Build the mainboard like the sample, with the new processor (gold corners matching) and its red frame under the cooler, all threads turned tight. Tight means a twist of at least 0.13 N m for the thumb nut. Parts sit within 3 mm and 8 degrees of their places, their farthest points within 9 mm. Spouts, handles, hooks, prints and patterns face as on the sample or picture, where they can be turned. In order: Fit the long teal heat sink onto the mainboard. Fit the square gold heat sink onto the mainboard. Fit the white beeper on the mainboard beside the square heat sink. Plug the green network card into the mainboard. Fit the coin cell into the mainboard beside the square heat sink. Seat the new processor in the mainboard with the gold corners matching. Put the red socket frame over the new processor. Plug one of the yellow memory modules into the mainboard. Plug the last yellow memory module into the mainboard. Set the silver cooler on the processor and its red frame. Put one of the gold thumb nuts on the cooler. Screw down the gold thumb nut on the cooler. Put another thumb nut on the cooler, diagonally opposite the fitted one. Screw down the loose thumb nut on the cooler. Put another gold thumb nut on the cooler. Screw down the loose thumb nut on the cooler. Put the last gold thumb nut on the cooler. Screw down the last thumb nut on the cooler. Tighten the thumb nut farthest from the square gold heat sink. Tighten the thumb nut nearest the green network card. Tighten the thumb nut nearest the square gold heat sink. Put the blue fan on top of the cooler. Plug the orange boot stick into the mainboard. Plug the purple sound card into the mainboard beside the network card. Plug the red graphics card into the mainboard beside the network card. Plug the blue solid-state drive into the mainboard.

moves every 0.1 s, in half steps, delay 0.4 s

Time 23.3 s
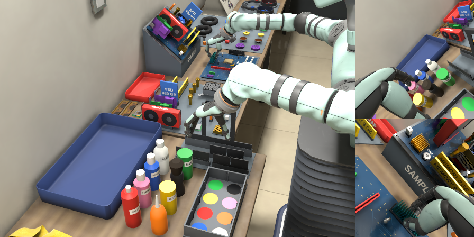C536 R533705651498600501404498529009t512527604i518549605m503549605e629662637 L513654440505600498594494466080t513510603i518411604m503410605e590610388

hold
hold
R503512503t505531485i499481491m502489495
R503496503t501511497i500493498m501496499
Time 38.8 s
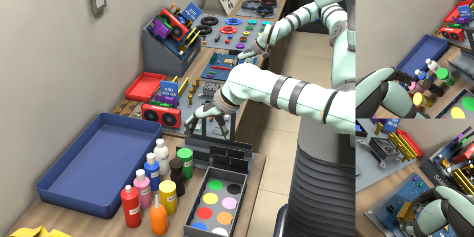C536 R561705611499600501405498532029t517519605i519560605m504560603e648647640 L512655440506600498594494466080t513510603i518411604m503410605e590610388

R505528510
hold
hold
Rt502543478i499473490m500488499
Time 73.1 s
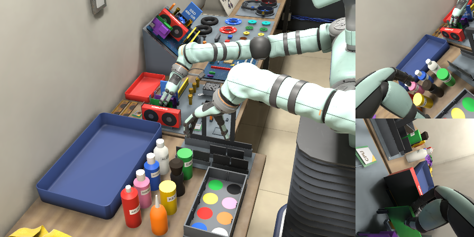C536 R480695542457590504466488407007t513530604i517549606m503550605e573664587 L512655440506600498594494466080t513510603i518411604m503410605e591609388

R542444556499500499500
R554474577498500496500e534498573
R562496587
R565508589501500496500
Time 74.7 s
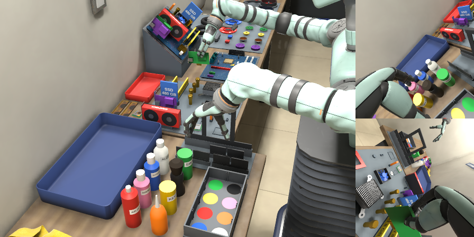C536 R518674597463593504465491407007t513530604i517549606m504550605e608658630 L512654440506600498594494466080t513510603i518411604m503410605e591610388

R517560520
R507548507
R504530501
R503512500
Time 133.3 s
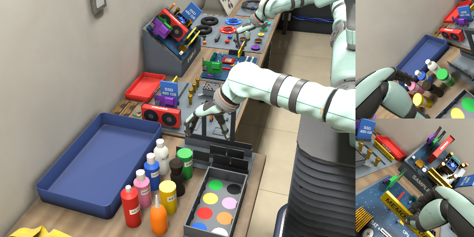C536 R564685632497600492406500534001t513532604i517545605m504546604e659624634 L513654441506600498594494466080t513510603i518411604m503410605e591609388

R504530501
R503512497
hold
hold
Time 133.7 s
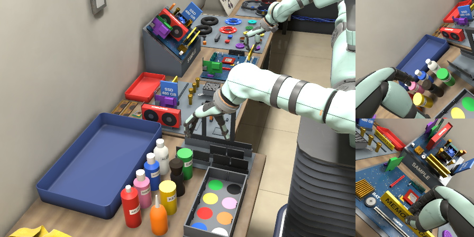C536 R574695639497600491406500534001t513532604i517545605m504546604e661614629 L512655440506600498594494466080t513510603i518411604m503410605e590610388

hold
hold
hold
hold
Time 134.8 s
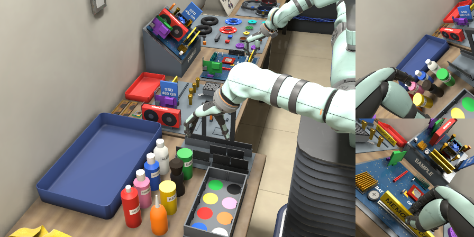C536 R575699639497600491406500534001t513532604i517545605m504546604e661617631 L512654440506600498594494466080t513510603i518411604m503410605e591610388

R503498497502502510500
R503500497
hold
R501500499
R503502500
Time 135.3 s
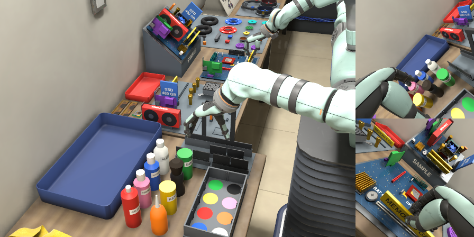C536 R574699639492599493407495536001t513532604i517545605m504546604e661616631 L512654440506600498594494466080t513510603i518411604m503410605e591610388

R503504500
R503502500
R503500503
R503498503
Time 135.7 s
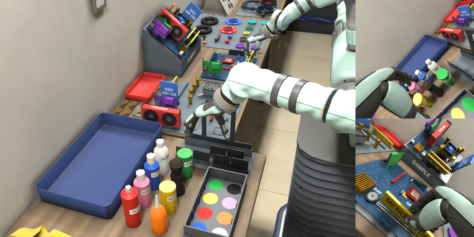C536 R574700639491599492407494536001t513532604i517545605m504546604e661616631 L512654440506600498594494466080t513510603i518411604m503410605e590610388

R504498501
R503498500
R501500499503500500500
R501502499504500498500
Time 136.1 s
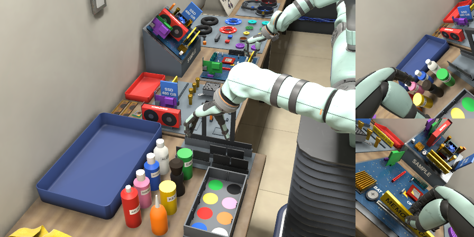C536 R575701640491599493407494536001t513532604i517546605m504546604e661617631 L512654440506600498594494466080t513510603i518411604m503410605e591610388

R501502499504500498500
hold
hold
R501504499t501518492i500488495m500495498
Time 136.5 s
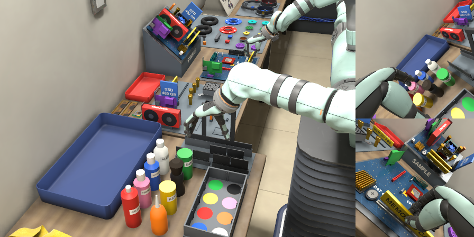C536 R575701640491599493407494536001t513532604i517546605m504546604e661617631 L512654440506600498594494466080t513510603i518411604m503410605e591610388

R503508497t503529484i499480490m500491496
R503510500t505535478i498476486m500488494
R503512500
R503514500
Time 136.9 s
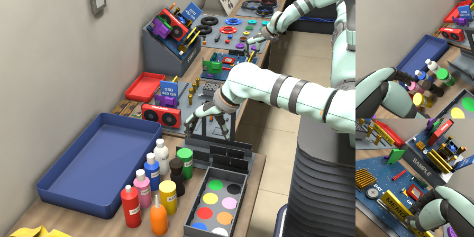C536 R575702640492600495407494536001t513532604i517545605m504546604e661618632 L512654440506600498594494466080t513510603i518411604m503410605e590610388

R504518501m503489494
hold
hold
Rt506533479i497474485m502487494
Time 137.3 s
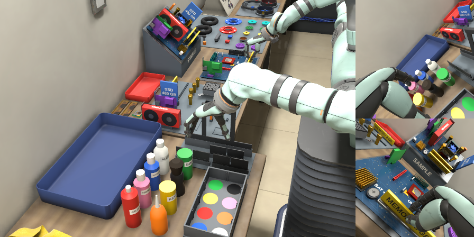C536 R574702639491600496407493536000t512534603i518546605m501547604e661619632 L513654440506600498594494466080t513510603i518411604m503410605e590610388

hold
R504514501t506535477i497473484m502486493
R506518500t507536475i497472482
R506522500m502485492
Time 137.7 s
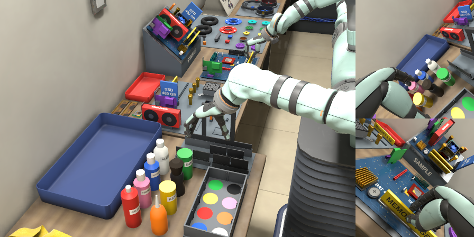C536 R574703639491600496407493536000t512535603i518546605m502547605e661620632 L512655440506600498594494466080t513510603i518411604m503410605e590610388

R507526501
R508530499
R506530500
hold
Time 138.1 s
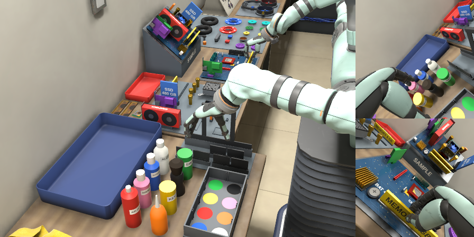C536 R574703639491600496407493536000t513535603i518546605m508547605e661620632 L512655440506600498594494466080t513510603i518411604m503410605e590610388

hold
R504510501
R504496498t504528483i498477488m499488494
R504494498t501511496i499492497m500496498
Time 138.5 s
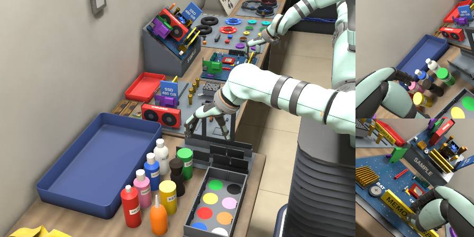C536 R575704639490599496407492536000t513536602i518547605m505548605e661621633 L513655440506600498594494466080t513510603i518411604m503410605e590610388

R504494498t500500499i500501500m501500500
R506492500t500500499i500502500m501501500
R504490498t500499500i500502500m501502500
R503476497t500499500i500502500m500502500
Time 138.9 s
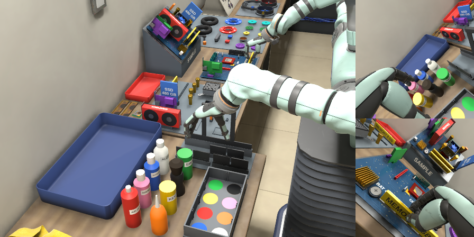C536 R575703639491600496407493536000t513535603i518547605m504548605e661620632 L512655440506600498594494466080t513510603i518411604m503410605e590610388

R500458497t500498500i500502500m501503500
R488442492t500494500i500504499m500504499
R471436482501500499500t500494501m499503500
R444456467t500494501i500503500
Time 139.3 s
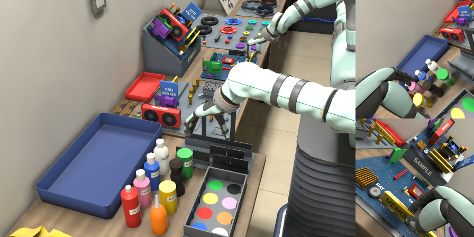C536 R575703639492600495407494536004t513533603i518550606m504550606e661618632 L513654440505600498594494466080t513510603i518411604m503410605e591610388

R421480457501500499500
R411492456501500499500t500498501e444686560
R407496455501500499500
R405496448
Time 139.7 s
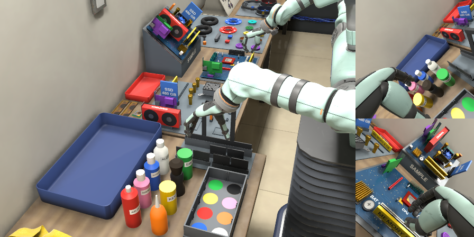C536 R572691637492600496407494536012t512528603i518553605m505553605e661612629 L513654440506600498594494466080t513510603i518411604m503410605e591610388

R406496444504498498500
R406496444
R406498446503500497500
R406500449
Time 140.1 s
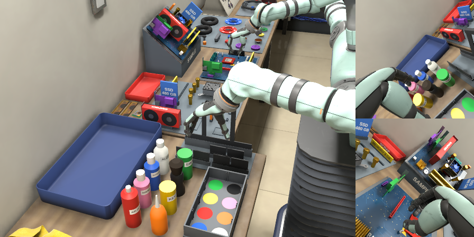C536 R553689628494600496407496536017t512525604i518555606m504554605e650645639 L512654441506600498594494466080t513510603i518411604m503410605e590610388

R406500452503500500500
R406500452503500500500
R408498450503500500500
R408498450503500500500
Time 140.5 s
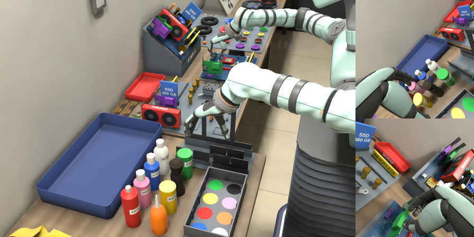C536 R531688615496600497406497535017t512525605i518554606m504554605e623658636 L512654440506600498594494466080t513510603i518411604m503410605e591610388

R408500453501500499500
R411504456501500499500
R418510460503500500500
R440528471
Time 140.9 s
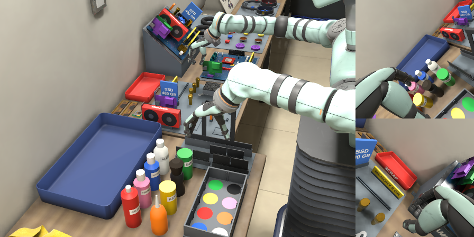C536 R510688604498600498406499534017t512525605i518554606m504554605e600661625 L512654440506600498594494466080t513510603i518411604m503410605e591609388

R465544485
R486544498501500501500
R499534504
R503516505
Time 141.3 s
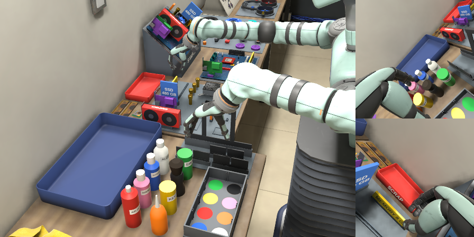C536 R490689593501600499406501534017t512525605i518554606m504554605e582658607 L512654440506600498594494466080t513510603i518411604m503410605e591609388

R503504503
hold
hold
hold
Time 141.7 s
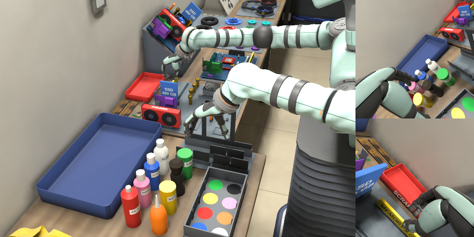C536 R484697591501600500406501534017t512525605i518554606m504554605e578661601 L512654440506600498594494466080t513510603i518411604m503410605e591609388

hold
R504496504
hold
hold
hold
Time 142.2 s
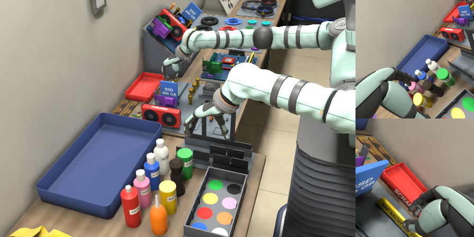C536 R484698591500600500406500534017t512525605i518554606m504554605e579661601 L512654440506600498594494466080t513510603i518411604m503410605e591609388

R504510501
R504522501
R503524503
R503520503t500503500i500496500m500497500
R503512500t500505500i500494500m500495500
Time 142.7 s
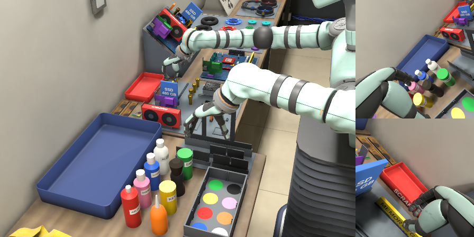C536 R484698591500600500406500534017t512525605i518554606m504554605e579661601 L512654440506600498594494466080t513510603i518411604m503410605e591609388

R503504500t500505500i500494500m500495500
Rt500505500i500494500m500494500
R504498501t500505500i500494500m500494500
R503498500t500505500i500494500m500494500
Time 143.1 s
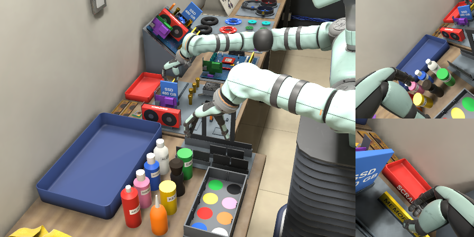C536 R484704592500600500406500534016t512525605i518554606m504554605e579664601 L512654440506600498594494466080t513510603i518411604m503410605e591609388

R503500500t500502499i500497499m500499499
Rt501508497i499494497m500498498
R504496501t502514494i499491495m500496497
R504478501t503519493i499491495
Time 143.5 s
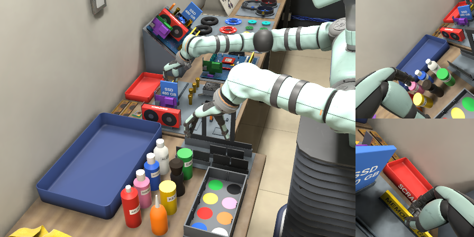C536 R484705592500600500406500534004t512531605i518547606m504547606e579664601 L512654440506600498594494466080t513510603i518411604m503410605e591609388

R503456500t502518493i499490495m500496498
R503432500i499488495m500494498
R506414502
R516406509
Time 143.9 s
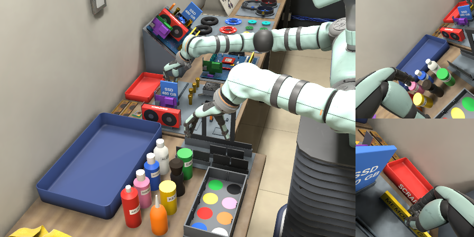C536 R484705591500600500406500534002t512531605i518545606m504546605e579664601 L512655440506600498594494466080t513510603i518411604m503410605e591609388

R534412519499502501500e513464533
R559438533
R581466547497500500500
R593490555
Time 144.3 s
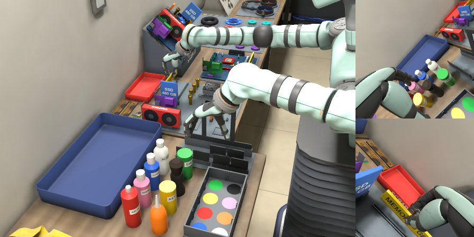C536 R484691592500600500406500534001t512532604i519545606m503546606e578659602 L512654440506600498594494466080t513510603i518411604m503410605e591609388

R596502558497500500500
R597506556496500499500
R597506556496500499500
R598506558496500499500
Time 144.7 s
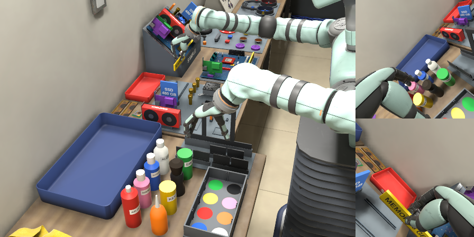C536 R496678598499600499406499534001t512532604i519545606m503546606e587655614 L512655440506600498594494466080t513510603i518411604m503410605e591610388

R598508558
R597508556497500500500
R597508556497500500500
R598506558496500499500
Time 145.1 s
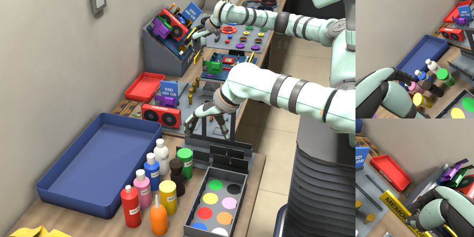C536 R516679610498600497406499534001t512532604i519545606m503546606e606657629 L512654440506600498594494466080t513510603i518411604m503410605e591610388

R598506558496500499500
R597506556496500499500
R596510558
R588524551497500500500t503516494m501493496e580372470
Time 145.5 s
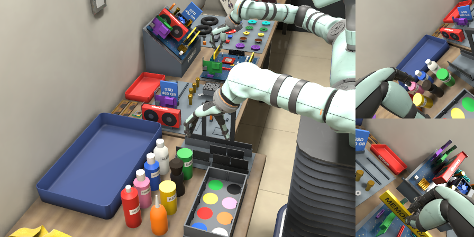C536 R537681623497600496406499534001t512532604i519545606m503546606e630654638 L512654440506600498594494466080t513510603i518411604m503410605e591610388

R575538539e530338451
R548550524e498408469
R523556513
R510548506
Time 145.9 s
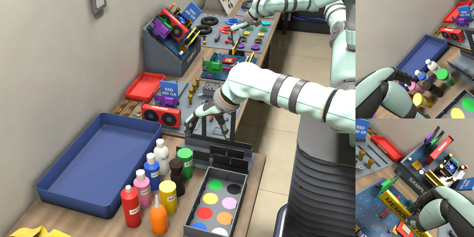C536 R558683635497600493406500534001t512532604i519545606m503546606e655639638 L512654441506600498594494466080t513510603i518411604m503410605e591610388

R506530505
R504512501
hold
hold
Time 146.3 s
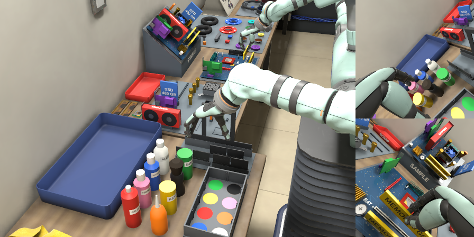C536 R568694641497600492406500534001t513532604i519545606m504546605e659621633 L512655440506600498594494466080t513510603i518411604m503410605e590610388

hold
hold
hold
R504496498
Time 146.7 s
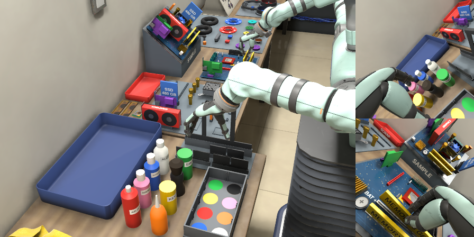C536 R569699642497600492406500534001t513532604i519545606m504546605e660626635 L513654441506600498594494466080t513510603i518411604m503410605e591610388

R504496496
hold
hold
hold
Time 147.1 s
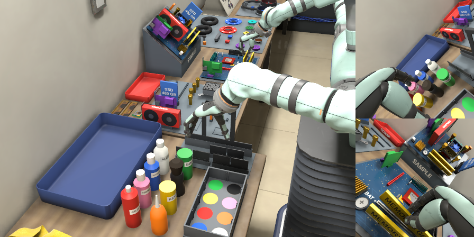C536 R569699642497600492406500534001t513532604i519545606m504546605e660626635 L512654440506600498594494466080t513510603i518411604m503410605e591610388

R503498500506504502500
R503498500512508505500
R501498499510506504500
hold
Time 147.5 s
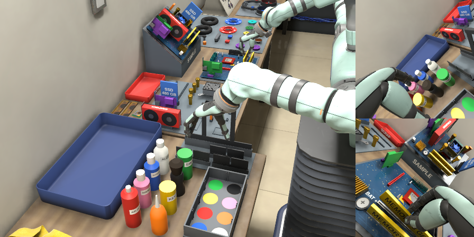C536 R569699641497600492406500534001t513532604i519545606m504546605e660626635 L512654440506600498594494466080t513510603i518411604m503410605e591610388

hold
hold
R503498500
R503498500500498500500
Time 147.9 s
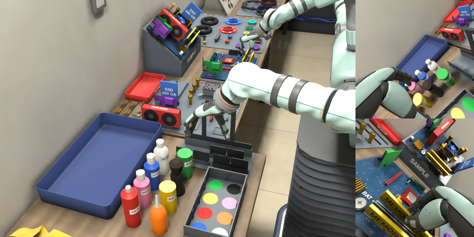C536 R569699642495600498407496538001t513532604i519545606m504546605e660626634 L512654440506600498594494466080t513510603i518411604m503410605e591610388

R503498500
R503500500
R504502498t503517494i497487494
R504502498
R504502501
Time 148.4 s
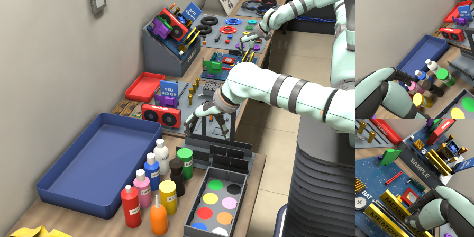C536 R569700642495600498407496537001t513532604i519545606m504546605e660627635 L512654440506600498594494466080t513510603i518411604m503410605e591610388

R504500504i502488495m500496498
hold
hold
R503498500
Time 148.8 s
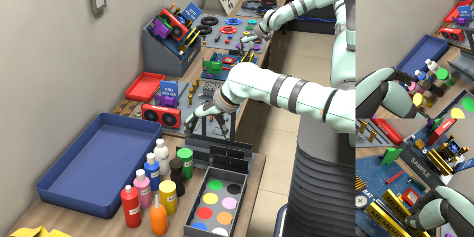C536 R569701642495600498407496537001t513532605i515545606m504545605e661628635 L512654440506600498594494466080t513510603i518411604m503410605e591610388

R501500499503500500500
R503500497t501517493i497487494
R503500497504500498500
hold
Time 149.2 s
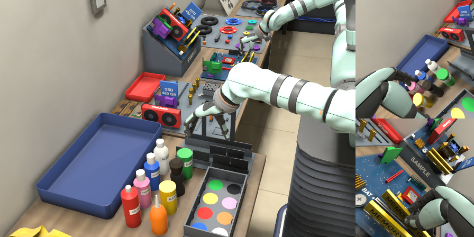C536 R569701642495600498407496537001t514532605i519545606m504545605e661628635 L512654440506600498594494466080t513510603i518411604m503410605e591610388

Rt503517493i501488495
hold
hold
R503492500
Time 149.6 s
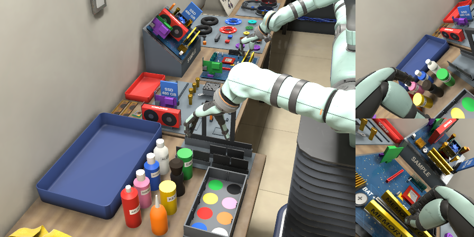C536 R569701642496600500407496537001t512532605i516545606m504545605e661630636 L512654440506600498594494466080t513510603i518411604m503410605e591610388

R504486498
R503484497
R501484499
R503488500
